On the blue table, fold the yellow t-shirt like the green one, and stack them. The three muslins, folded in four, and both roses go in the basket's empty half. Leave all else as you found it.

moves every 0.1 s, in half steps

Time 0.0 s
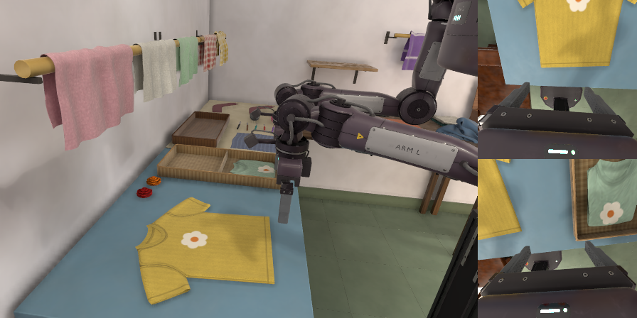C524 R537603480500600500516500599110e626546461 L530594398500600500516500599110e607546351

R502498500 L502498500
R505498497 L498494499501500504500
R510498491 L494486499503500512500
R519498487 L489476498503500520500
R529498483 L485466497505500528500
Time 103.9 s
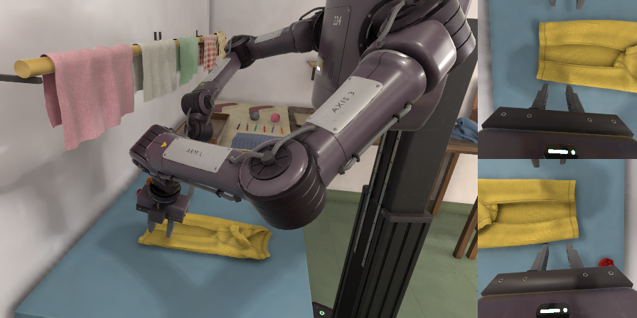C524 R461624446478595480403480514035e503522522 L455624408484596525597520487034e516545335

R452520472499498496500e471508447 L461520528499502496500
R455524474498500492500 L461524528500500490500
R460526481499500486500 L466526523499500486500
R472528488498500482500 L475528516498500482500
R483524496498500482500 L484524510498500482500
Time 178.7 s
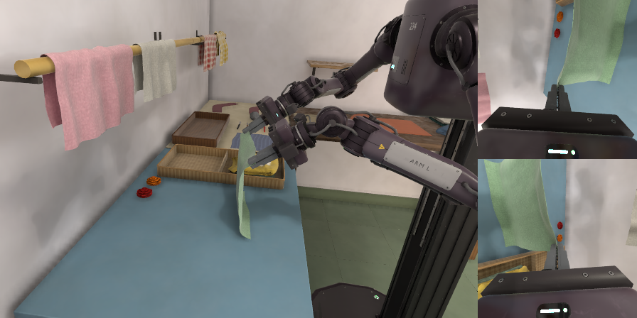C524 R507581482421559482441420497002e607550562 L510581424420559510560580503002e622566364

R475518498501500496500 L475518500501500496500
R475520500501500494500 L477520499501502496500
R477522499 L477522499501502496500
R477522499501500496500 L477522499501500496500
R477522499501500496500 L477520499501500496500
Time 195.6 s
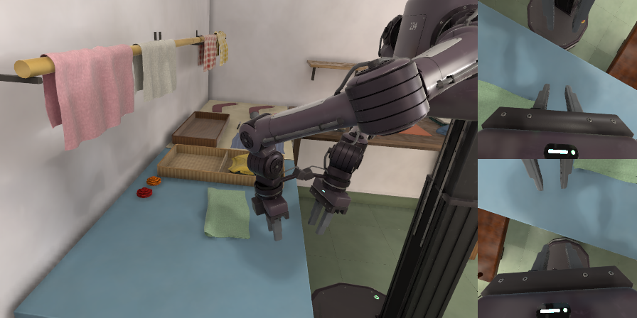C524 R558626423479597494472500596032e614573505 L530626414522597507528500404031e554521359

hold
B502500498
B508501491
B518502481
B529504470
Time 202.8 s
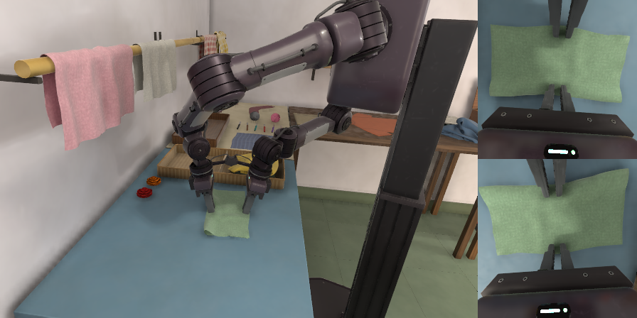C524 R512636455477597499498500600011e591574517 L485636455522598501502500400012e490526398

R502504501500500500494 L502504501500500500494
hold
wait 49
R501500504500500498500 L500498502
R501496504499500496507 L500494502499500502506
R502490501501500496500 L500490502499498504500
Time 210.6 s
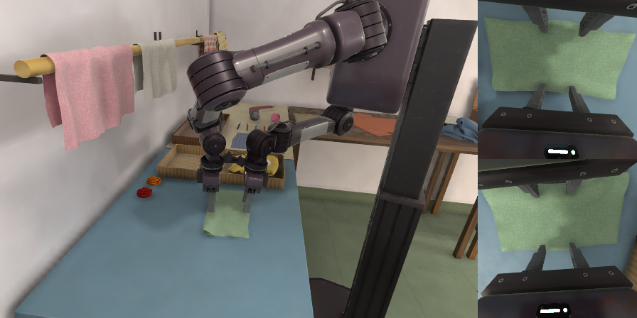C524 R512632455487599499498500600047e591573512 L485633455501600500502500400047e491525394

hold
hold
R503500503 L501500504 B500500501
R502500508500502500500 L500500508500502500500 B500500504
R501500512500504500500 L501498514500504500500 B500500508
R501500514500506500500 L501498520500504500500 B500500512
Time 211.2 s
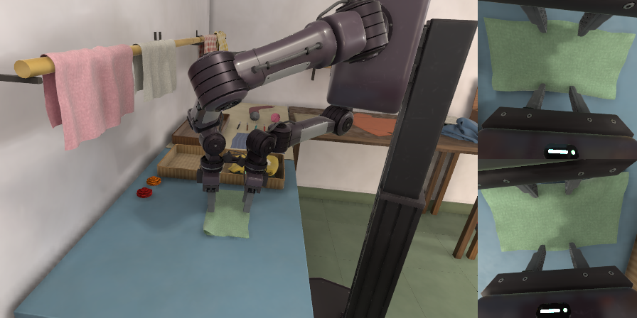C524 R512632456487599499498500600047e591573512 L485633455501600500502500400047e492525393

R500500518500506500500 L500500527500506500500 B500500515
R501500522500506500500 L501500531500508500500 B500500517
R502500524500508500500 L501498531500508500500 B500500519
R502498524500508502500 L504498532500508500500 B499500520
R504498524500508502500 L503498530500508500500 B499500520
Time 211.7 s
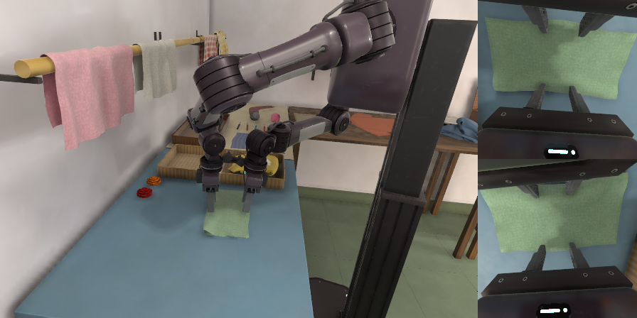C524 R512632456487599499498500600047e589574514 L485633456502600500502500400047e494526393

R503498522500508500500 L503498528500508502500 B500500520
R503498520500506500500 L502498526500506502500 B501500518
R500500518500506500500 L501498522500506500500 B501500515
R501500514500506500500 L500498518 B500500512
R502498510 L501498514500502500500 B500500508
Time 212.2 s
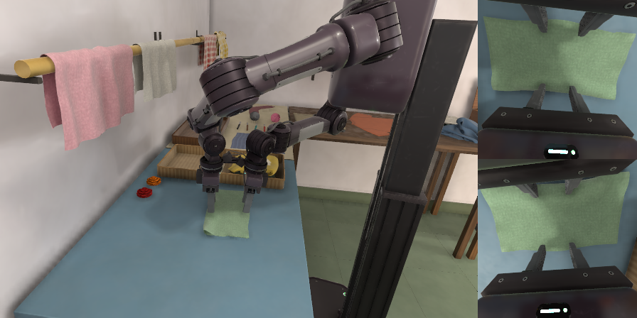C524 R512632455487599499498501600047e587574516 L485633455502600500502500400047e497527392

L504498507 B500500504
hold
hold
R502500501500502498503 L501500504500502500503
R500502502501504494500 L501500506500504502500
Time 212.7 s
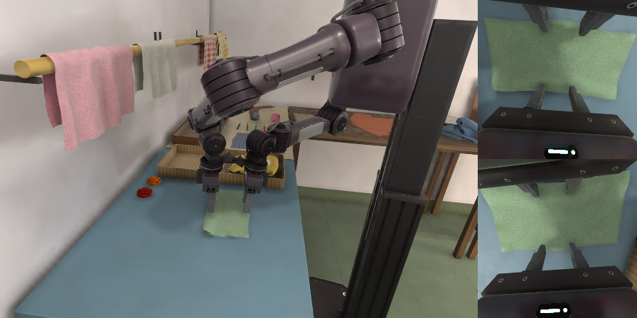C524 R512633456488599499499500600047e587575516 L485633455502600500501500400047e498527392

R498504500502508489500 L501500506500508502500
R498506500501508487500 L502502508500510502500
R500508500500506490500 L502504508500508502500
R502508501500504492500 L503506505
R502508501 L503506503
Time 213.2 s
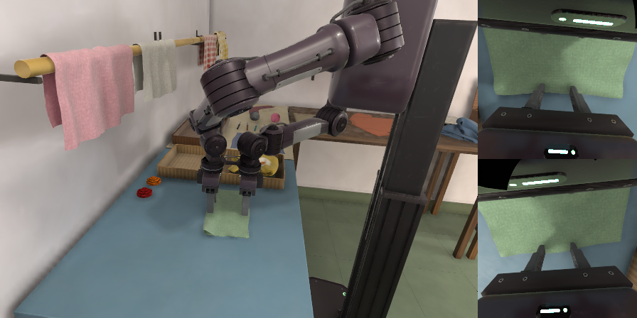C524 R511635455498600500504500600050e585574510 L485635457500600500495500400050e497528394

R502508501 L502506501
R502508501 L502506500
R502506501 L502506500
L502504501
R502502501 L502502501
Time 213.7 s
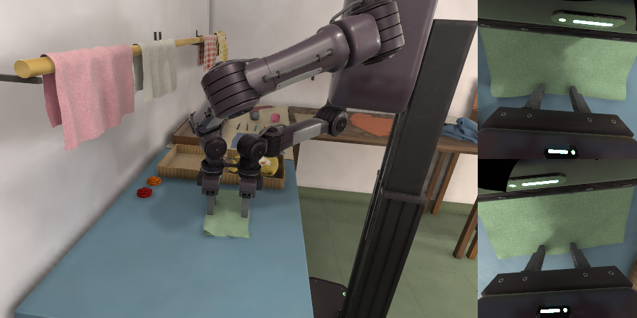C524 R511636455498600500504500600050e585574510 L485637457500600500495500400050e498529394

hold
L502500501
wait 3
R502502501 L502502501
R503504503500502500496 L503502503500500500496
hold
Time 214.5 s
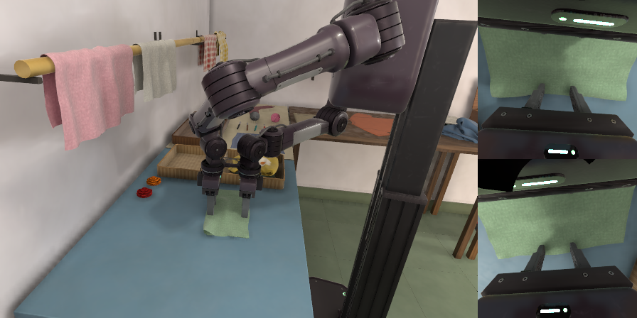C524 R511637455498600500505500600050e585574509 L485637457500600500495500400050e498529395

R501504506500500500491 L503502503500500500490
L503502505500502500490
R503504505 L503502503500500500497
R503504505500500500497 L503502503
R503504505500500500494 L503502503500500500497
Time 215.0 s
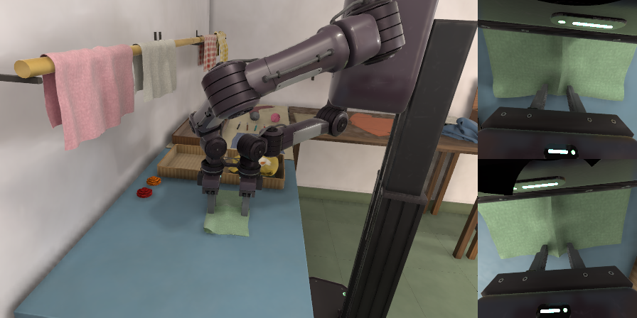C524 R511637456497600500505500600035e586574510 L485637458500600500495500400035e498529395

R503504505
R503504505500500500497 L501502504500500500497
R504504507 L501502506
hold
R503504505
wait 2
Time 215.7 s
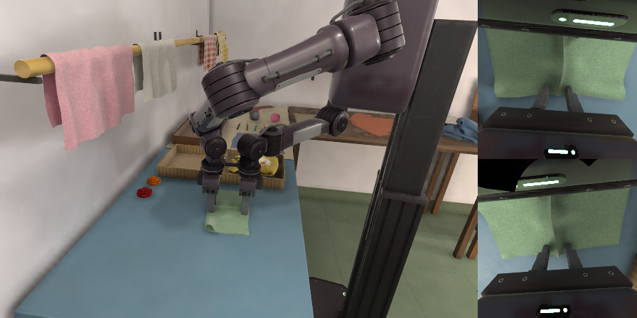C524 R511637457497600500505500600032e586574510 L485637458500600500495500400032e498529396

R503504505502500500495 L503502503500500502495
R504504507502500500490 L503502503500500502490
R504504507500500500490 L503502503500500500490
R503504505500500500490 L503502503500500500490
R503504505500500500497 L503502503500500500492
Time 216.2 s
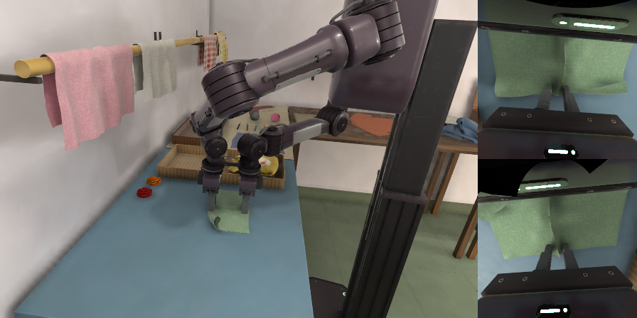C524 R511637457497600500504500600022e586574510 L485637459500600500495500400022e497529396

R503504505500502500492 L503502503500500500492
R503504505
R504504507502500500490 L501502504500500500490
L501502504
R503504505500500500497 L503502503500500500495
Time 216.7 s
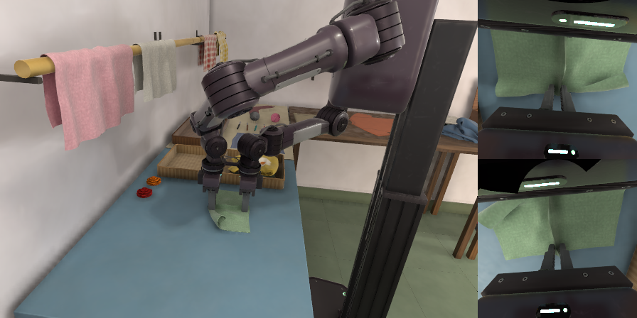C524 R511637458497600500505500600005e586574511 L485637460500600500495500400008e497529397

R503504505 L503502503
R503504505 L503502503
R503504505 L501502504
R504504507 L501502504
L503502505
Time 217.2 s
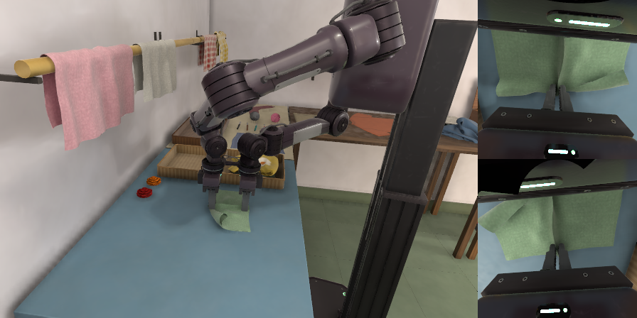C524 R511637459497600500505500600005e587574511 L485637460500600500495500400008e497530398

hold
R505504505
hold
hold
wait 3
Re486498503
